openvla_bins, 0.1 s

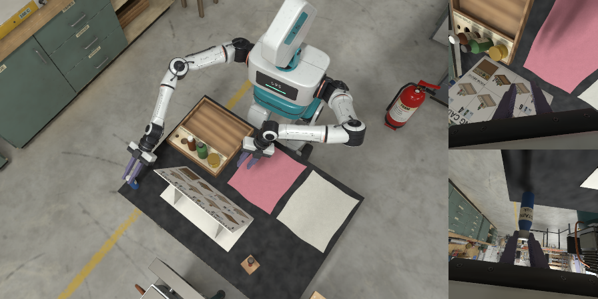R -436 133 1674, -51 83 24, 77 56 -29, 24. L 86 66 1607, -35 53 77, 94 23 27, 35. Base. Camera 1698, -5 -41 -91

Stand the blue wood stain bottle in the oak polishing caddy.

139 115 128 128 131 135 0 128 128 128 128 128 128 70 128 128 128
